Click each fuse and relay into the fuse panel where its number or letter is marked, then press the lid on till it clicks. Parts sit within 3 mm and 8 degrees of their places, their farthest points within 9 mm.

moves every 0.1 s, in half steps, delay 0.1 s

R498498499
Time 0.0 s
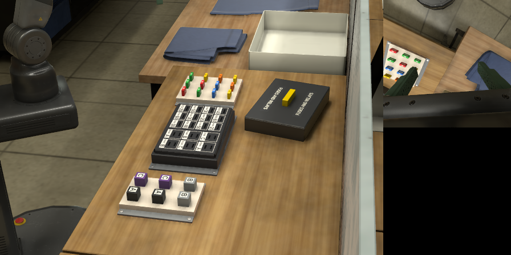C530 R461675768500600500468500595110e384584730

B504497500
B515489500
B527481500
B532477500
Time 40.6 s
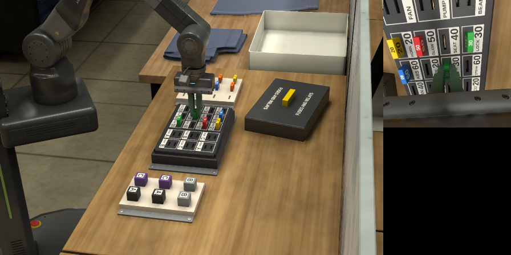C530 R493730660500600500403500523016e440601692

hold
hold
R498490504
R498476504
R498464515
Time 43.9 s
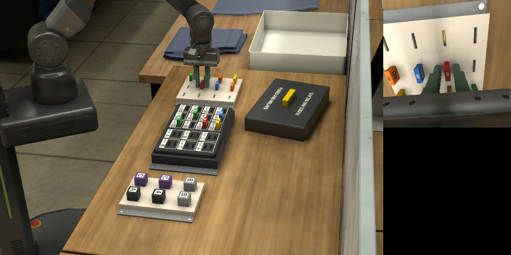C530 R499737723500600500403500522022e444604726

hold
hold
hold
R497492501
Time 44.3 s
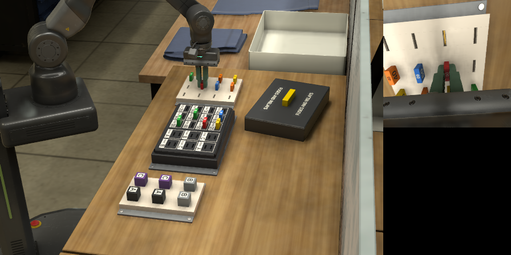C530 R499737723500600500403500522008e444604726

R497478501
R498460492
R497444480
R496440457
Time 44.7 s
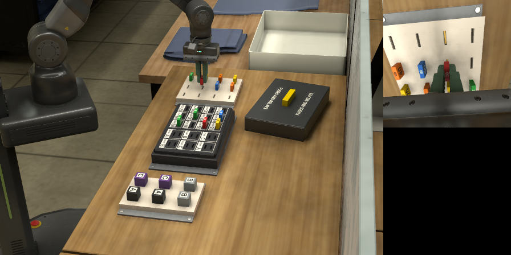C530 R499731722500600500403500522008e441601725

R494448428
R493464409
R492478402
R493488400
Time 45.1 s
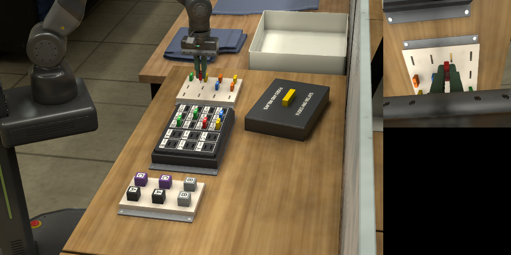C530 R498721705500600500403500522008e434596716

R493494398
R493500398
R492504399
R492510416
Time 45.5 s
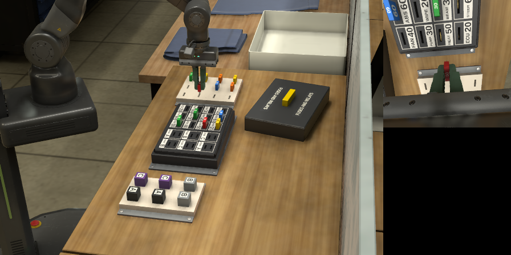C530 R497720683500600500403500522008e434596706

R495520443
R497524469
R497520489
R498510499
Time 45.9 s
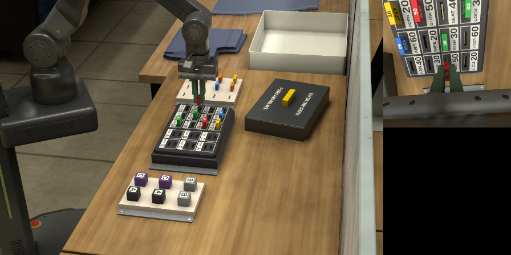C530 R496724671500600500403500522008e438599699

hold
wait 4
R496498503
hold
hold
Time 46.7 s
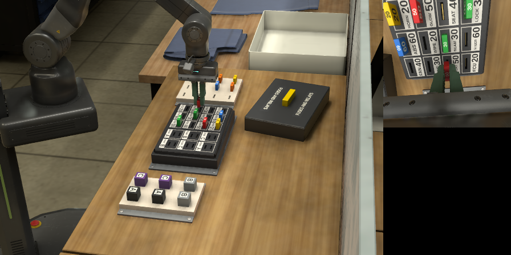C530 R496726671500600500403500522008e439599698

hold
R498508504
R498516504
R499518502
R497520501
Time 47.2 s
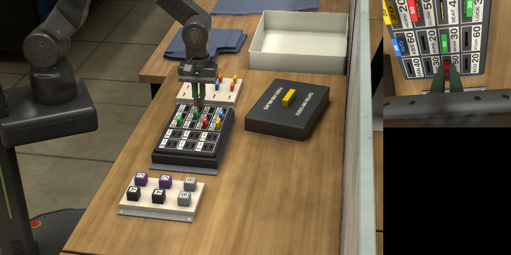C530 R496727671500600500403500522008e440600698

R497522501
R497524501
R497528501
R499532502
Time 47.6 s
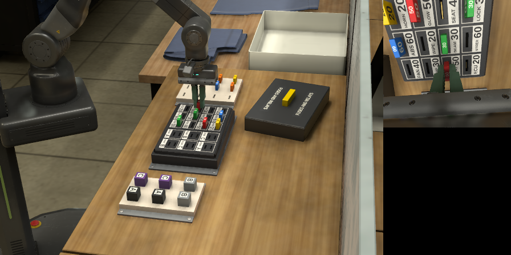C530 R496728671501600500403501522008e441601698

R499536502
R500500500500500500500
hold
hold
